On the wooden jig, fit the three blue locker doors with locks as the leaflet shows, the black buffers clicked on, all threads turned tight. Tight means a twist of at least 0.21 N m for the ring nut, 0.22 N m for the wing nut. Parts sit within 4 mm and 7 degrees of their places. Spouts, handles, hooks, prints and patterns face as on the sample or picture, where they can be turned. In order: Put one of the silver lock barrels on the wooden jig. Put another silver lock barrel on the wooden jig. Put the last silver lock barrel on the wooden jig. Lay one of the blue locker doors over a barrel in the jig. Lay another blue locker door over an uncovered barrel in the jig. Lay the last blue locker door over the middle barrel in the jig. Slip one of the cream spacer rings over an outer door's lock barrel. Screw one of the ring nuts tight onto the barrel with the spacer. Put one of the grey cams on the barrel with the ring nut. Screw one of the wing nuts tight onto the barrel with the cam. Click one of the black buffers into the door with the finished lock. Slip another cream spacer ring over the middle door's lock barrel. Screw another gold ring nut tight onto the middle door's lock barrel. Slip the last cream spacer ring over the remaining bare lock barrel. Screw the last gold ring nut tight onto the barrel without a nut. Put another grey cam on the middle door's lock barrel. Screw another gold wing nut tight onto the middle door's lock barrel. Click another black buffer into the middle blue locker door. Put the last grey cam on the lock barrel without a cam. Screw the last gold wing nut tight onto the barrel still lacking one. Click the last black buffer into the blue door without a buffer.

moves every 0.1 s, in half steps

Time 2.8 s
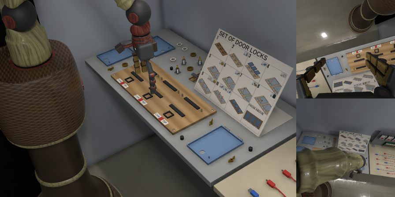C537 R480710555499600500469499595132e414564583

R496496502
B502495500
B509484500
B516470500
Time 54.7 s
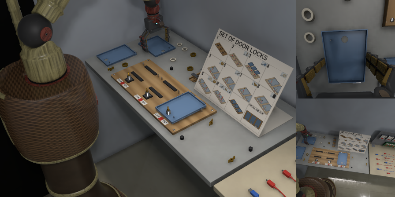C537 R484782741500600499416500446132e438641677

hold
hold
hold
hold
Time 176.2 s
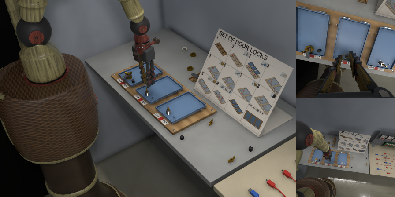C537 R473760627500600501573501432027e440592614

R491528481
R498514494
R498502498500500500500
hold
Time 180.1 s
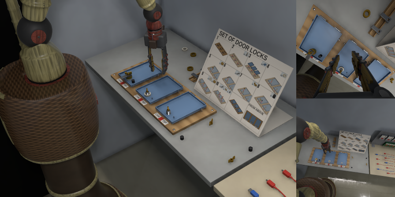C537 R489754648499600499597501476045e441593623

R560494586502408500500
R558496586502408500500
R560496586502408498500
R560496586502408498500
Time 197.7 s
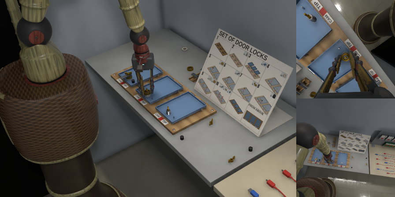C537 R473768625500600500402500519029e445598614

R498498496502616502500
R498498496502616502500
R498498498500616500500
R498498498500616500500
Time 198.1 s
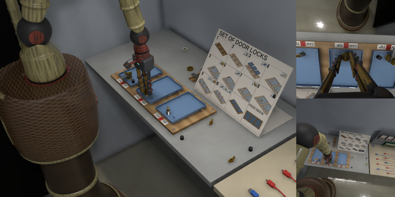C537 R473768624500600500448500586029e445598614

R498498498500616500500
R498498498502616502500
R498498498502616500500
R498498498500616500500
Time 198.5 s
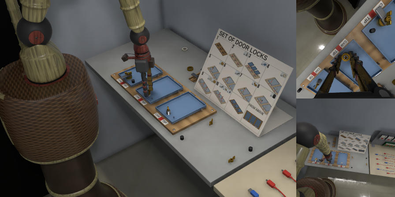C537 R472768624500600500529500596029e446598614

R498498498500616500500
R498498500502616500500
R498498498502616500500
R498498500500616500500
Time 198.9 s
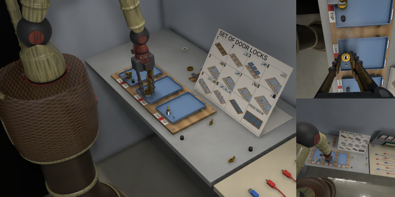C537 R472768624500600500591500542029e446598615

R498498500500616500500
R498498500502614500500
R500498498502616500500
R500498498500616500500
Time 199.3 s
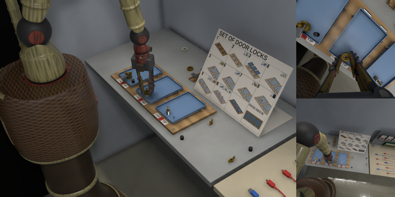C537 R472768624499600500592501461029e447598615

R500498498500616500500
R500498498500608500512
R500498498500570500500
hold
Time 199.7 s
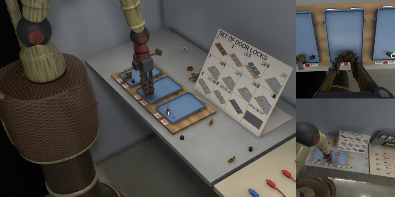C537 R472768625499600500552500415029e447598615

hold
hold
hold
hold
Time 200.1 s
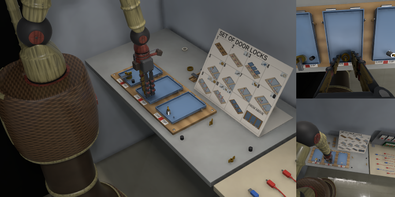C537 R472768624499600500552500415041e447598615

hold
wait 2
R498496498502454500500
R498496498500408500500
R498496498500386498500
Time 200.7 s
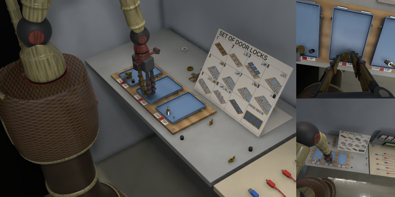C537 R472768625499600500576500435041e447598615

R498496498500384500500
R498496496500384500500
R500498496500386500500
R500498498500386500500
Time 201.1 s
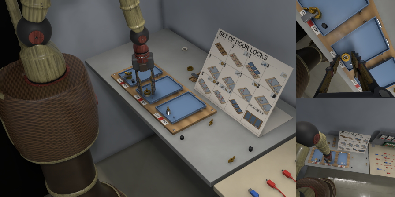C537 R472768624500600500599500513041e446598615

R500498498500384500500
R498496498500384500500
R498496498500384500500
R500496498500384500500
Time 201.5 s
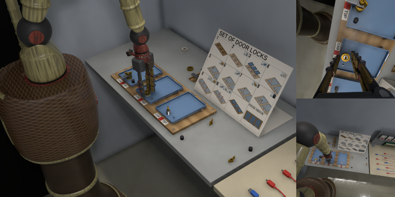C537 R472768625499600500557501582041e446598615

R500498498500384500500
R500498498500384500500
R500498498500384500500
R500496498502386498500
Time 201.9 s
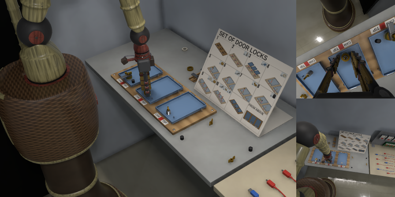C537 R472768625499600500476500597041e446598615

R498496498502386500500
R498496496500384500500
R500496498500384498500
R500498498500384498500
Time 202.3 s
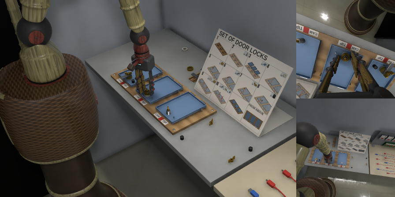C537 R472768625500600500412499548041e446598615

R498498498500384500500
R498498498500384500500
R500496498500384498500
R498498496500384498500
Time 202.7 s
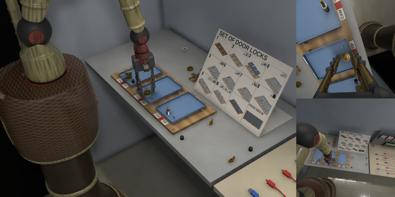C537 R472768625500600500406500466041e445598614

R498498496500384500500
R498496498500384500500
R500496498500386500466
R500498498500386498500
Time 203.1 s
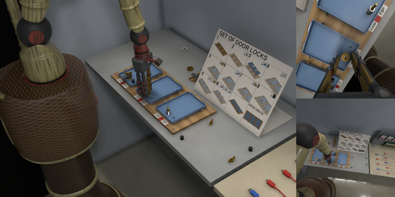C537 R472768625499600500462500408041e445598614

R498498498500392498460
R498496498500430500500
hold
R500496498500496500500
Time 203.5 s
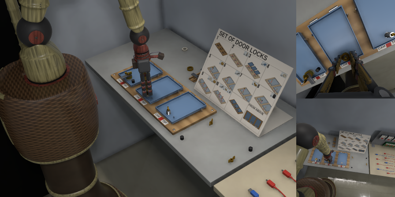C537 R472768625499600500512500401030e445598614

hold
hold
hold
hold
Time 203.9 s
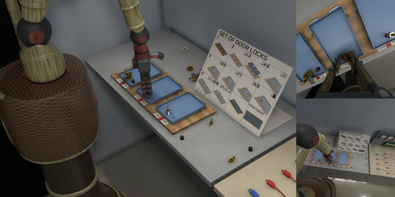C537 R472768625500600500513500401029e444598614

R500496498500508500500
R500498498500546500500
R500498498500588500500
R498498498502612500500
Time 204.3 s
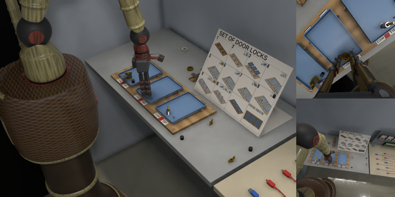C537 R472768625500600500481500402029e445598614

R500498498502616500500
R500498498500616500500
R500498498500616500500
R498498498500616500500
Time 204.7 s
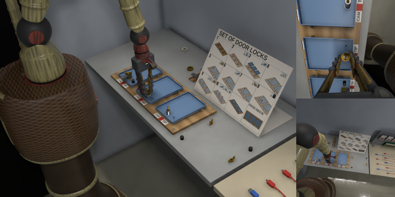C537 R472768625500600500414500449029e445598615

R498498498502616500500
R498498496502616500500
R498498496502616500500
R498498496500616502500
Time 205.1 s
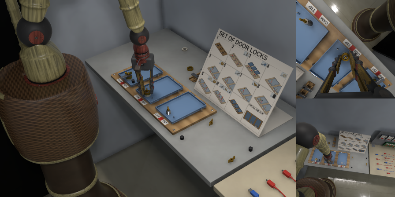C537 R472768625500600500404500529029e445598614

R498498496500616502500
R498498496500616500500
R498498496500616500500
R498498496502616500500
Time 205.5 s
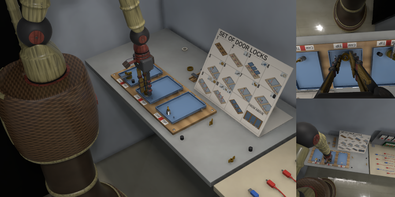C537 R473768625500600500458500591029e446598615

R498498498502616500500
R498498498500616500500
R498498498500616502500
R496498498502616500500
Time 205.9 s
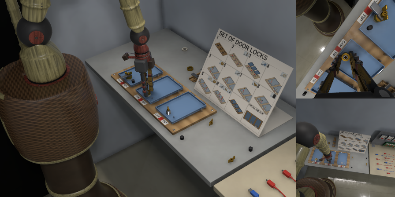C537 R473768624499600500539500592029e446598615

R496498498502616500500
R498498498500616500500
R498498498500616502500
R498498500500616500500
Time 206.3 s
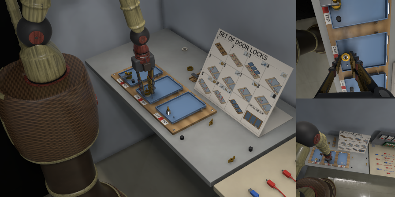C537 R472768624499600500595501533029e447598615

R498498500502616500500
R498498500502616500500
R498498500502616500500
R498498500500616500500
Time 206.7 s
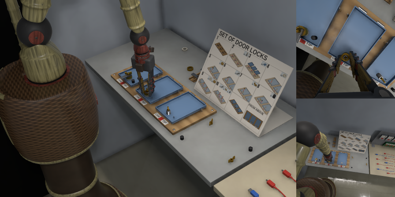C537 R472768624500600500587500451029e447598615

R498498500500608500512
R498498500500568500500
R498498498502526500500
hold
